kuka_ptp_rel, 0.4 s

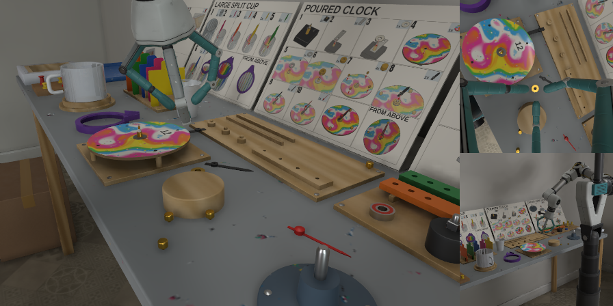R joints 108 25 -126 116 -109 48 -27, 457 -5 95, 29 18 -94, 57 -82 2, 31, tips 0 -22 167, 19 11 167, -19 11 168. Torso joints 422. Camera 178 -519 284, 53 75 -39, 82 -58 0

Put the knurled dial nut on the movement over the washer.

PTP_REL {A1 -10.64, A2 -4.78, A3 1.87, A4 -16.93, A5 15.19, A6 7.99, A7 -40.86}
GRIP(31.0)
